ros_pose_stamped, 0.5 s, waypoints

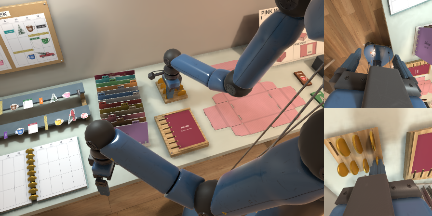R 389 -442 38, 0 0 -100, -49 87 0, 4. L 505 93 213, 0 0 -100, 0 -100 0, 94. Base. Camera 304 477 1035, 8 -64 -77, -99 -17 3
right_pose: {position: {x: 0.3894, y: -0.4416, z: 0.0376}, orientation: {x: -0.253, y: 0.968, z: 0.001, w: 0.001}}
right_gripper: {position: 0.0037}
left_pose: {position: {x: 0.5051, y: 0.0925, z: 0.2133}, orientation: {x: -1.000, y: 0.000, z: 0.000, w: 0.000}}
left_gripper: {position: 0.0940}
base: {forward: 0.0000, left: 0.0000, turn_left: 0.000}

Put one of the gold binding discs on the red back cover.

right_pose: {position: {x: 0.3904, y: -0.4286, z: 0.0898}, orientation: {x: -0.252, y: 0.968, z: 0.001, w: 0.002}}
right_gripper: {position: 0.0000}
left_pose: {position: {x: 0.5052, y: 0.0925, z: 0.2134}, orientation: {x: -1.000, y: 0.000, z: 0.000, w: 0.000}}
base: {forward: 0.0001, left: -0.0001, turn_left: 0.000}
